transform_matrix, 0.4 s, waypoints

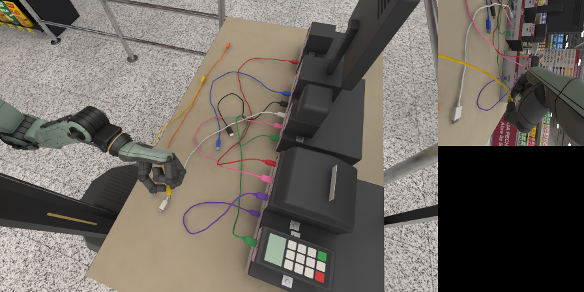R 58 -513 125, -63 -49 -60, 58 -81 6, 0, tips 22 43 128, 25 69 131, 8 54 75, -14 52 67. Base. Camera -29 -717 679, 42 19 -89, 34 -94 -5
matrix: 0.516 0.580 -0.630 0.058 0.315 -0.812 -0.491 -0.513 -0.797 0.055 -0.602 0.125; gripper: 0.000; thumb: 0.022 0.043 0.128; index: 0.025 0.069 0.131; middle: 0.008 0.054 0.075; ring: -0.014 0.052 0.067
base: 0.000 0.000 0.000

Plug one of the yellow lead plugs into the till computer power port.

matrix: 0.452 0.726 -0.518 0.114 0.400 -0.684 -0.610 -0.559 -0.797 0.068 -0.600 0.127; gripper: 0.001; thumb: 0.026 0.063 0.117; index: 0.029 0.049 0.118; middle: 0.008 0.053 0.075; ring: -0.013 0.051 0.067
